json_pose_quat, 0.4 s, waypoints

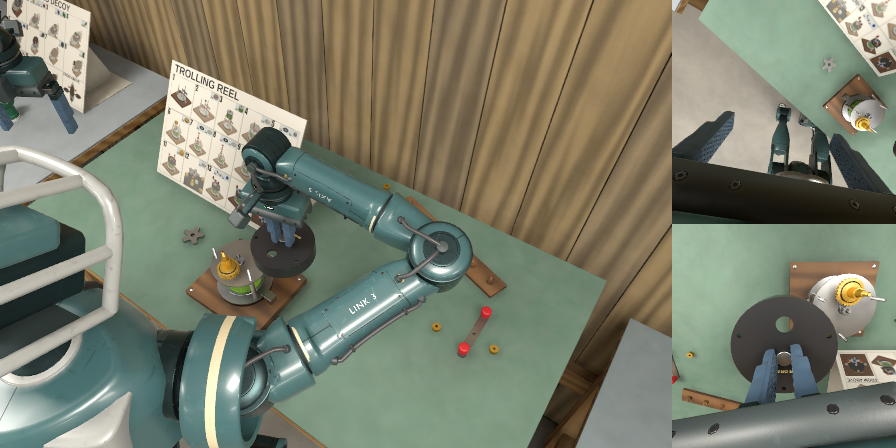R 365 -217 235, 0 -1 -100, 29 96 -1, 17. L 438 208 415, -1 0 -100, 0 -100 0, 110. Base. Camera -223 -403 990, 64 9 -77, 11 -99 -3
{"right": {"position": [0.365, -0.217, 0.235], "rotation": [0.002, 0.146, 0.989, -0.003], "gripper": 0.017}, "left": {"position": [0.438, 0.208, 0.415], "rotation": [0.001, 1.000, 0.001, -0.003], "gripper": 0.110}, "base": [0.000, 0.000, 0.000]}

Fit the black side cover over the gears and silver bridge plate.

{"right": {"position": [0.395, -0.109, 0.222], "rotation": [0.002, 0.139, 0.990, 0.003], "gripper": 0.007}}
